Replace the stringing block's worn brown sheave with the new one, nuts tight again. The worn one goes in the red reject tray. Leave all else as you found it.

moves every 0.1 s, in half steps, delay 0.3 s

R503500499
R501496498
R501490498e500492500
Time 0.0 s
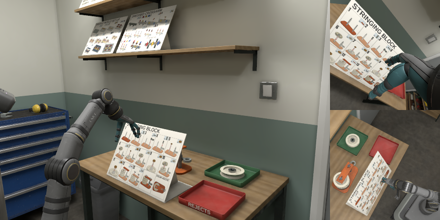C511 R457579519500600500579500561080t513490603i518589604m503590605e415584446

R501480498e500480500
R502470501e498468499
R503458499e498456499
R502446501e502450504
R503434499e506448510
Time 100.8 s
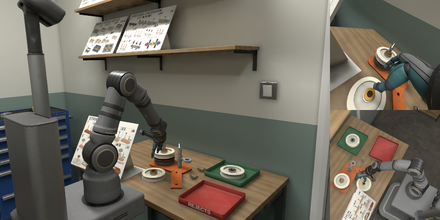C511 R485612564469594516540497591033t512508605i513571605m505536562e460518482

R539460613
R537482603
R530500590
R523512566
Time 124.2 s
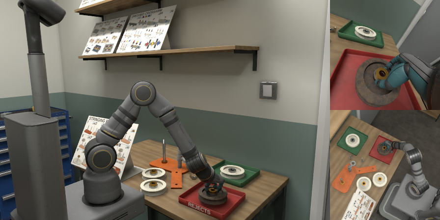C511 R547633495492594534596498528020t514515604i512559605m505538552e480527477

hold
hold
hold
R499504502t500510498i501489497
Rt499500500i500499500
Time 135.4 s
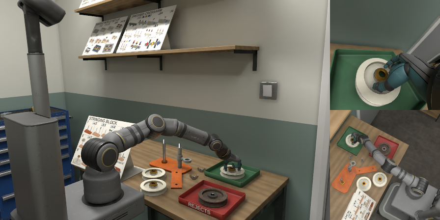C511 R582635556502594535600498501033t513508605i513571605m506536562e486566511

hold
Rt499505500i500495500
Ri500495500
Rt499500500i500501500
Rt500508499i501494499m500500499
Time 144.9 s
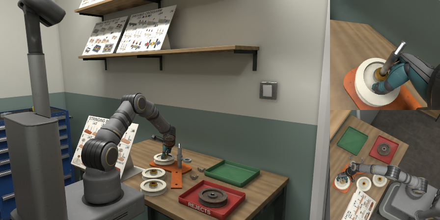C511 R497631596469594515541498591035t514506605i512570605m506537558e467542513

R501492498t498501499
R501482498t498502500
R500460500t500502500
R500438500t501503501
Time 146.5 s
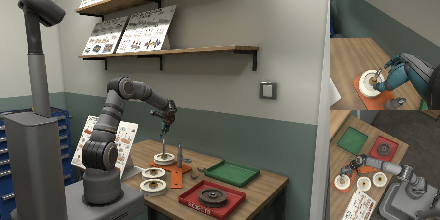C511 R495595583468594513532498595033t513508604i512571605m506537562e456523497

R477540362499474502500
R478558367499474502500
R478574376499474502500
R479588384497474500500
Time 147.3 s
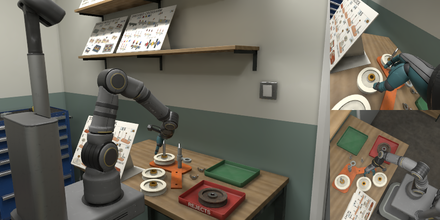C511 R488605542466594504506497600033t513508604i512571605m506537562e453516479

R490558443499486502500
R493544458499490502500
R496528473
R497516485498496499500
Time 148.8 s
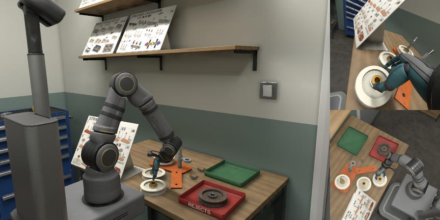C511 R484625522466594498489498599033t513508604i512571605m506537562e462519484

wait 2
R500510500e504506514
R500522500
R500538500
R501550498
R501552498
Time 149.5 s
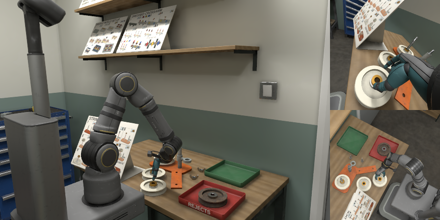C511 R484625522466594498489498599033t513508604i512571605m506537562e462519484

R501548498
R501540498
R500530500
hold
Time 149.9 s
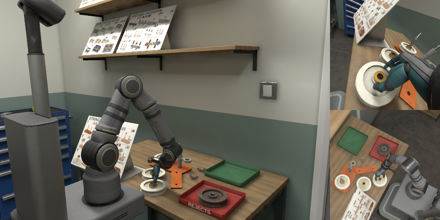C511 R484631522466594498489498599033t513508604i512571605m506537562e466522489

hold
hold
hold
Rt499503500i500498500
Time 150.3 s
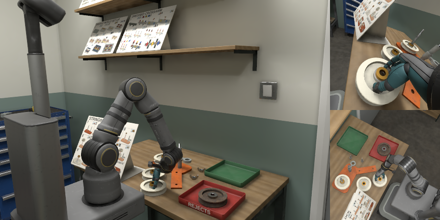C511 R484636522466594498489498599033t513508604i512571605m506537562e469525491

R498506499t499505500i500495500
hold
Rt499505500i500495500
Rt499505500i500495500
Ri500495500
Rt499500500i500494500
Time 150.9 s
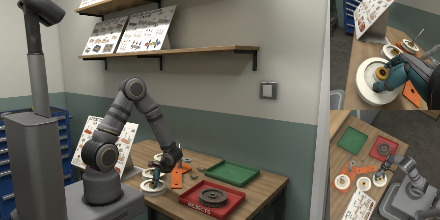C511 R484636522466594497489499599031t514509604i512567606m506537562e469525491

Ri500494500
Ri500494500
Rt499501500i500493499
Ri500493499
Rt499505500i501494499
Rt500513499i502488497m500500498
Rt500521498i503480495m500500497
Rt501523497i503478494
Rt500520496i503479493m500500497
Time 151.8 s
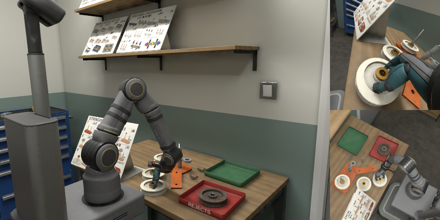C511 R484636523466594498489498599029t513508604i512561606m506537562e469525491

Rm500500497
R498500499t499519496
R498494499m500500497
R498484499
R500476500
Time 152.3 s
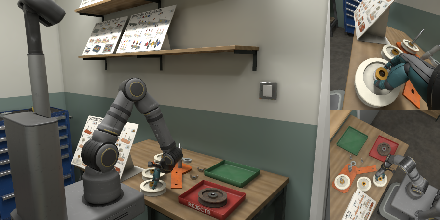C511 R484636522466594498489499599021t515514604i513558605m506537557e469525491

R501476498t501519496m500500498
hold
R503488500
hold
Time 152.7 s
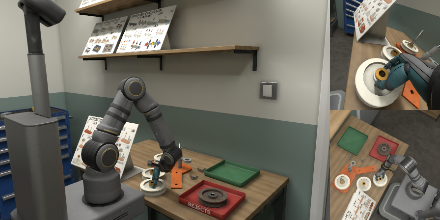C511 R484635522466594498489498599021t513514604i514558605m506537555e468524491

hold
hold
R500486500t503519496m500501499
R500474503500502500500
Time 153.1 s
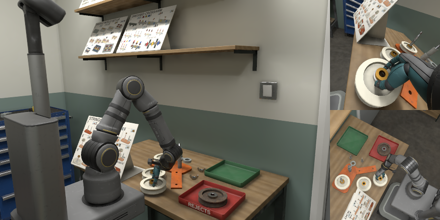C511 R484633522466594498489498599021t513514604i514558605m506537554e467523489

R502454510500506500500
R505440522500510500500
R510428547502516501500
R514422574502520501500
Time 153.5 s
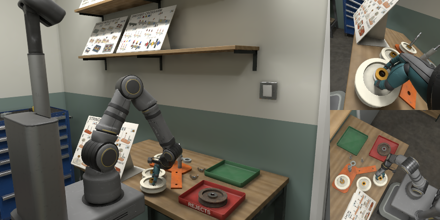C511 R484631522466594498490498599021t514514604i514558605m506538553e466522489

R519420596502522501500
R520420610500522500500
R521422619500524500500
R521422622500524500500t503519496
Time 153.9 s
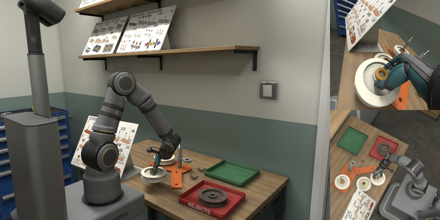C511 R485621530466594501498498600021t514514604i514558605m506538553e460519484

R522422624502526501500
R523424623502526501500
R522426624503524500500
R523430626501524498500
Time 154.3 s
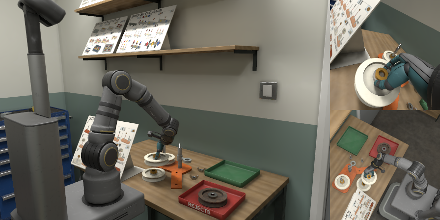C511 R488611545466594504508499600021t514514604i514558605m506538553e456517484

R523438628501524498500
R524448631501526498500
R523466628503524500500e502536572
R521482622503522500500
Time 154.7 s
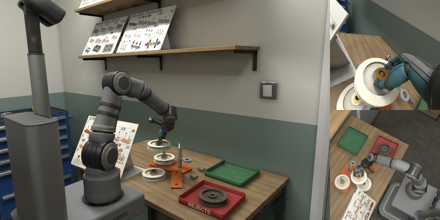C511 R491600564467594508521499598021t515514604i514557605m506538553e455518488

R518494606503520500500
R515502588501516498500
R513508563501512498500
R511514537
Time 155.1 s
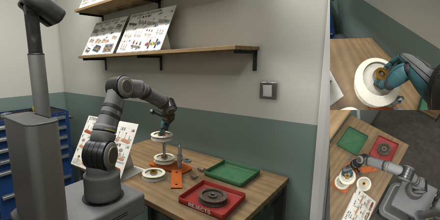C511 R495594586468594513534498594021t515514604i514557605m506538553e456523498

hold
R505506507
R503500500500502500500
hold
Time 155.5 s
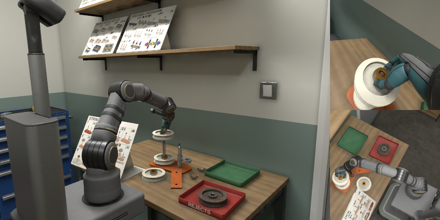C511 R496595596469594515539498592021t516514604i514557605m506538553e456529505

R501498498
hold
hold
R504506498
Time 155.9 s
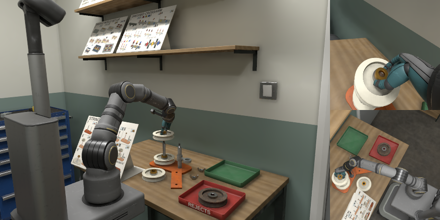C511 R497596597469594515540498591021t516514604i514557605m506538553e457530506

R505518497
R505538497
R504556498
R501572498
R501580498
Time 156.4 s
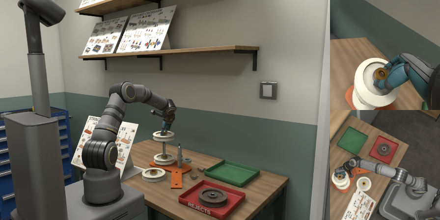C511 R497597597470594515540498591021t516514604i514557605m506538553e457530507

R500582497
R503576497
R503564497
R503552497
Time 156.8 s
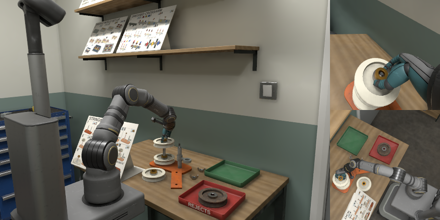C511 R497607597469594515540498591021t516514604i514557605m506538553e459533509

R501540498
R501528498
R500516497
hold
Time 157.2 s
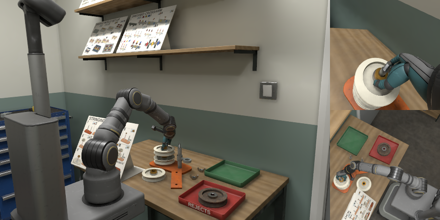C511 R497619597469594515540498591021t516514604i514557605m506538553e463536511

hold
R501498498
hold
hold
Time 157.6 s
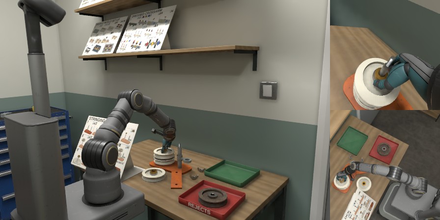C511 R497622597469594515540498591021t516514604i514557605m506538553e464538512

R501500498t500515498i501485496
Rt500505499i500495499
Rt500499500i500501500
Rt500499500i501501500
Rt500498500i501502500
Rt500498500i501502500
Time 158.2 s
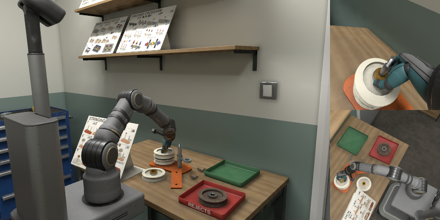C511 R497622597469594515540498591022t516513604i513558605m506538553e464538512

Rt499495500i500507500m500500501
Rt498492500i500511500m500499505
Rt496492500i499509500
Rt496493500m500500505
Rt495496500m500500505
hold
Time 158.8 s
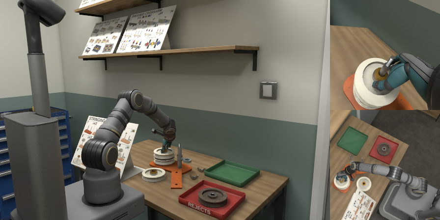C511 R497622597469594515540498591030t516508604i514565605m506538554e464538512

Rt498501500m500499504
Rt500505500i500496500m500499502
R501498498t501513500i501488499m500500499
R501488498t501521499i501481498m500500497
